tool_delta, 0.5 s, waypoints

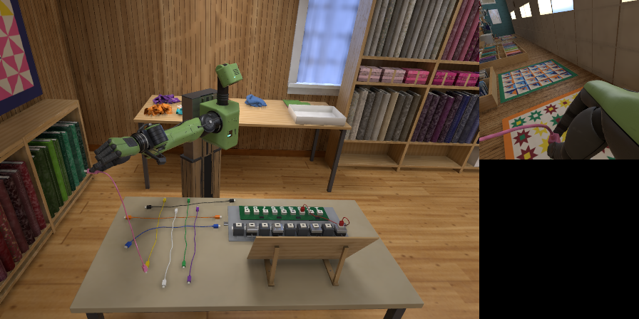R -381 435 705, -73 46 -50, 7 -68 -73, 3, tips 15 33 124, 16 57 126, 7 45 63, -10 43 56. Base. Camera 1801, 3 47 88, 100 -6 0

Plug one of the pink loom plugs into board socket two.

R500500500500500500497t502513496i502488496m500500501r500500500 B500500500
